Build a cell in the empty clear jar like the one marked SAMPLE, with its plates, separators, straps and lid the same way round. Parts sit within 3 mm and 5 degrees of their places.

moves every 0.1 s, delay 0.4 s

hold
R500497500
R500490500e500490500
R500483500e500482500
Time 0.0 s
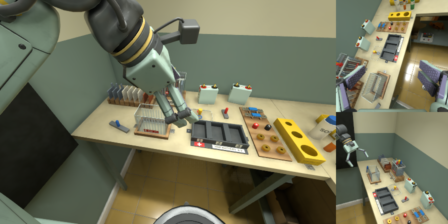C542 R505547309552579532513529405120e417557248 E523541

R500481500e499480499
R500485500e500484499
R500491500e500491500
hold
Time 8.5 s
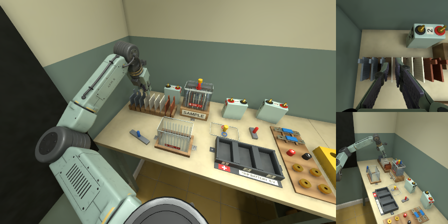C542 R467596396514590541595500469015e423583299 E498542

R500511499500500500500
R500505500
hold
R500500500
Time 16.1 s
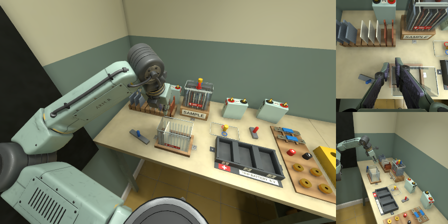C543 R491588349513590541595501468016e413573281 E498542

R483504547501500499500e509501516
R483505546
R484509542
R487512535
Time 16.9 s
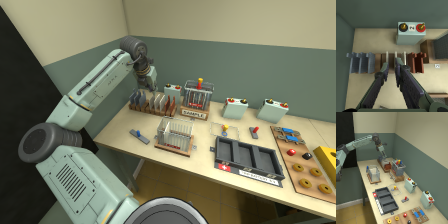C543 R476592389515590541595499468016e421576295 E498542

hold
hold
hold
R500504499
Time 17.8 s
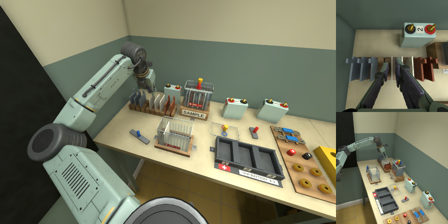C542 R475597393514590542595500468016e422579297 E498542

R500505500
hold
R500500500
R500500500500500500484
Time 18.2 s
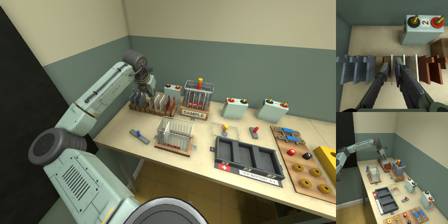C543 R475604393514590542595500468016e421582296 E498542

hold
hold
hold
hold
hold
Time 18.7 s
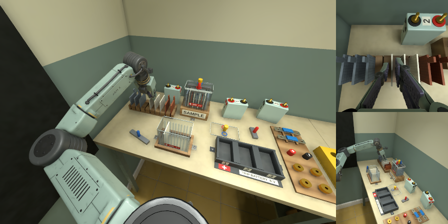C542 R475605393514590542595500468015e421583296 E498542

hold
hold
R500494500
R500486500
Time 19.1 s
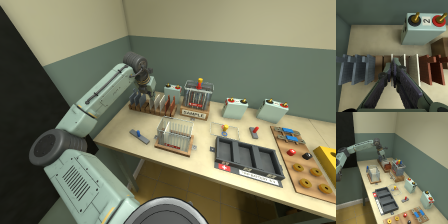C543 R475605393514590542595500468003e421583296 E498542

R500473500e503483503
R500463499e505475504
R502455497e507472505
R504451492e507472503
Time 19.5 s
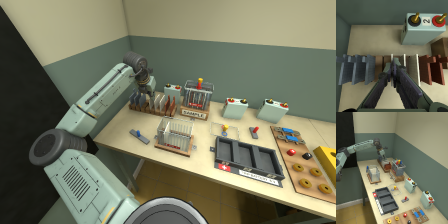C543 R475604393514590542595500468003e421583296 E498542

R508456482501500500500e502476496
R513466471502500500500
R517478462502500500500
R520489455502500499500e489497482
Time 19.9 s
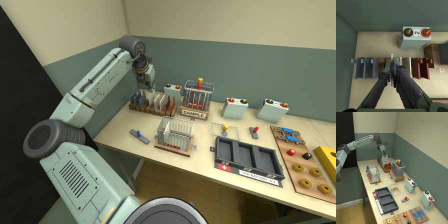C542 R475589392514590542595500468003e423573298 E498542

R521497453e488500481
R521500454501500498500e490501483
R521501453501500499500e491501484
R521501452502501499500e492501484
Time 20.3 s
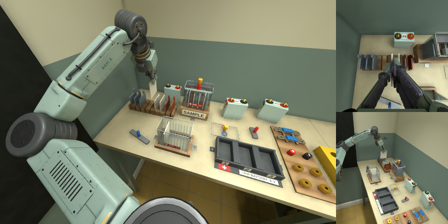C542 R480573380514589544595501468003e422566294 E498542

R522501452e493499486
R521501453501500498500e495498488
R520503457501500499500e495498490
R517506463501500499500e497497491
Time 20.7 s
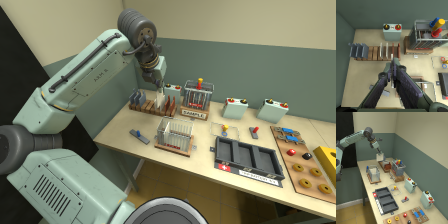C543 R489572359515587547595501469003e417566286 E498542

R511508476
R506509487
R502507495
R501503499
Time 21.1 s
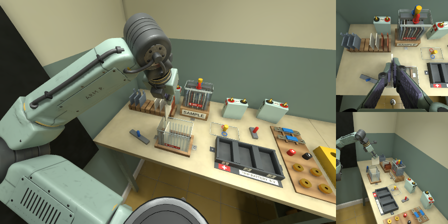C542 R498572339516585550595501469003e415565280 E498542

hold
hold
hold
R499503499
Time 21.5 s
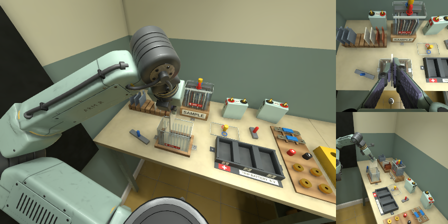C543 R501575332516585551595500469003e414565279 E498542

R499506499501500500500
R499506499
R500506498
R500508499499500501500
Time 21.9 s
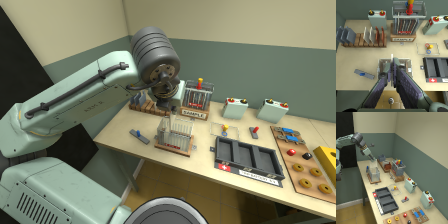C543 R501575332517585550595500469003e414565279 E498542

R500509501497500501500
R501514504495500502500
R502519506493500502500e503499507
R502525505494500502500e502503506
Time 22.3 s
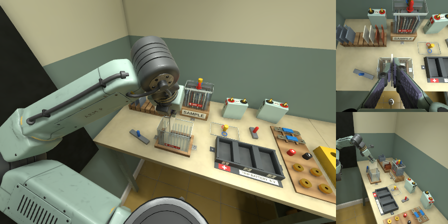C542 R501578331516584551595501469003e413567278 E498542

R501529503497500501500e499510502
R501533501
R500531500499500500500
R500526500
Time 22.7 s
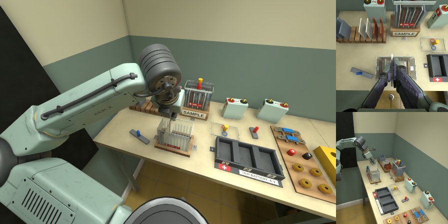C543 R501585333514589544595500469003e414567280 E498542

R500521500
R500514500
R500508500
hold
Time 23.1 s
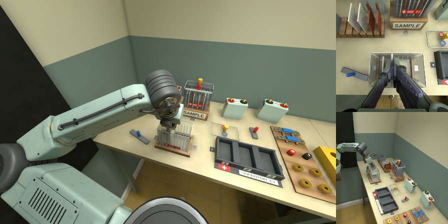C543 R502600334514590542595500468003e413574281 E498542

hold
R500500500
hold
R500500500501500500510
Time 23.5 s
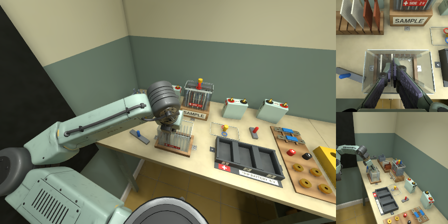C543 R502605334514590542595500468003e412578280 E498542

R500500500501500500506
R500500500500500500500
hold
hold
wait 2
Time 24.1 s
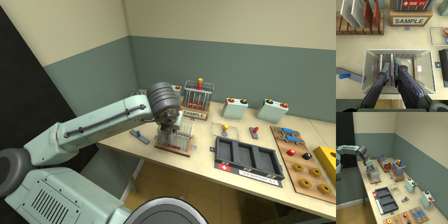C542 R502605334514589543595501469012e412579280 E498542

hold
hold
R500494500
R500487500e502488500
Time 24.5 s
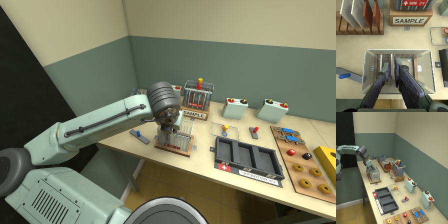C542 R502605334514590542595501468012e412579280 E498542

R500477500
R498469503
R495470514
R491476526499500500504
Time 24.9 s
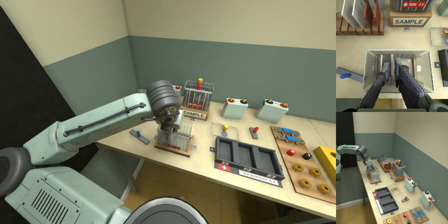C543 R502603334513590542595501468012e412578280 E498542

R488486536e505495509
R484493544e505498509
R483499547500500501500e506503513
R483502547e507503514
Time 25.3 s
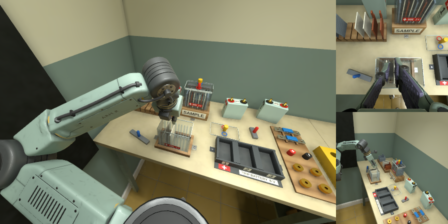C542 R500591338513590542595501468012e414571282 E498542

R484503547500500500500e507503514
R483504546500500500500e509503516
R483505547e510503517
R484505545500499501500e511501517
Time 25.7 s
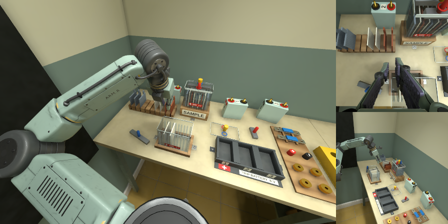C542 R494588357513591540595500468016e416571287 E498542

R485508542e512502518
R488511534500500500500e509505514
R492512521e505505508
R497512509
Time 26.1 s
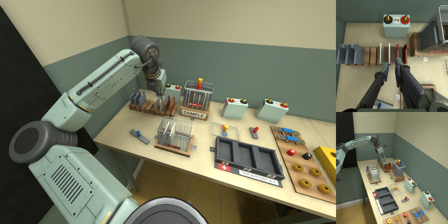C543 R487590378513591539595500468016e420572294 E498542

R499507503
hold
hold
hold
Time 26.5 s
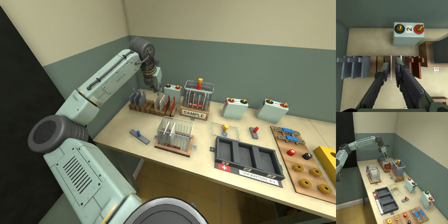C543 R482595390513592538595499468016e425573300 E498542

hold
R500504499
R500509499
R500515500
R500519500
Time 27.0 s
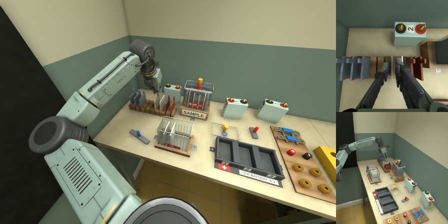C542 R482596391513591539595500468016e424574300 E498542

R500516500
R500510500
R500505500
hold
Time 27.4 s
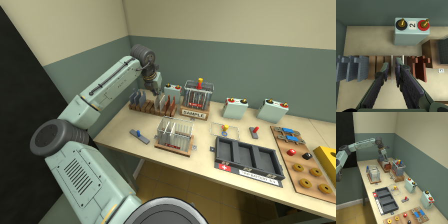C542 R482601390513591539595500468016e424577299 E498542

hold
R500500499500500500484
hold
R500500500
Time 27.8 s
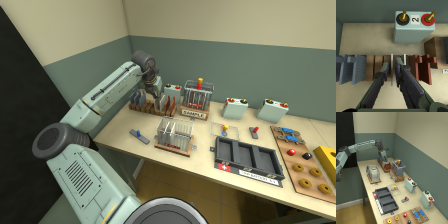C543 R482605390513591539595500468016e423580299 E498542

hold
hold
hold
hold
hold
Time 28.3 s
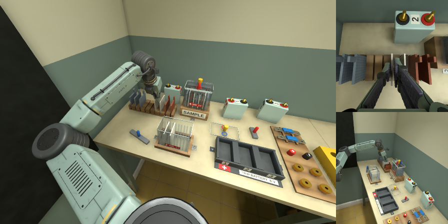C542 R482605390513591539595500468004e423580299 E498542

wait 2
R500494500
R500486500e501488500
R500474500
R500462499
